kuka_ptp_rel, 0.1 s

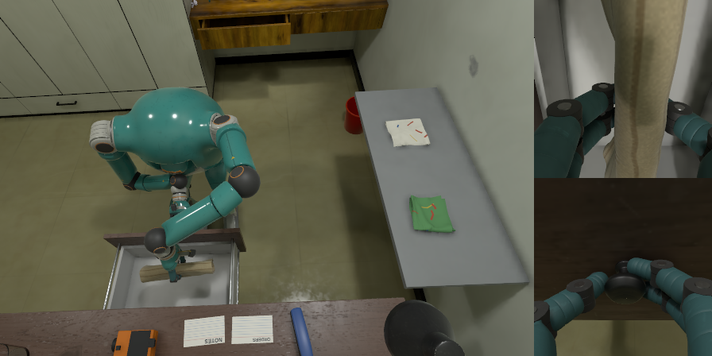R joints 32 13 -63 128 -59 -83 148, 382 7 664, 92 6 -38, 6 -100 -1, 20, tips 0 -21 144, 12 12 146, -12 22 146. L joints 142 52 -103 95 -71 72 68, 549 64 797, 5 -1 -100, 100 2 5, 14, tips 0 32 145, 12 2 146, -12 0 146. Torso joints 281. Base. Camera 845 416 1840, -53 -3 -85, 1 100 -5

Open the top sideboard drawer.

R: GRIP(5.5)
L: PTP_REL {A1 -0.62, A2 -0.63, A3 -0.42, A4 0.20, A5 -1.39, A6 -1.24, A7 1.07}
L: GRIP(0.5)
